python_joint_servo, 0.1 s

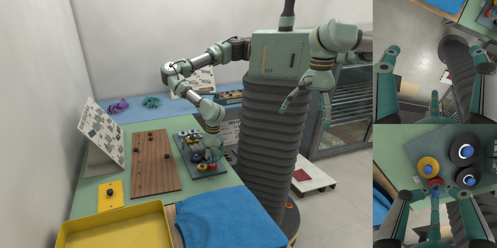R joints 77 43 -111 112 -134 79 63, 415 -215 69, 0 0 -100, -98 18 0, 12, tips 0 -13 146, 14 8 146, -12 8 146. L joints 100 33 -84 113 -119 120 -50, 436 123 360, 0 0 -100, 0 -100 0, 142, tips 0 82 147, 71 -41 147, -71 -41 147. Torso joints 497. Base. Camera 1192 28 674, -80 -38 -46, -41 91 -4
right.servo_j([1.351, 0.758, -1.942, 1.949, -2.336, 1.371, 1.093])
right.gripper.move(0.012)
right.move_thumb(0.000, -0.013, 0.146)
right.move_index(0.014, 0.008, 0.146)
right.move_middle(-0.012, 0.008, 0.146)
left.servo_j([1.738, 0.575, -1.467, 1.969, -2.080, 2.092, -0.868])
left.gripper.move(0.142)
left.move_thumb(0.000, 0.082, 0.147)
left.move_index(0.071, -0.041, 0.147)
left.move_middle(-0.071, -0.041, 0.147)
torso.move(0.497)
base.move(0.000, 0.000, 0.000)

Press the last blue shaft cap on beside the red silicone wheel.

right.servo_j([1.341, 0.759, -1.944, 1.948, -2.345, 1.365, 1.099])
right.gripper.move(0.000)
right.move_thumb(0.000, -0.003, 0.141)
right.move_index(0.000, 0.000, 0.139)
right.move_middle(0.001, 0.001, 0.139)
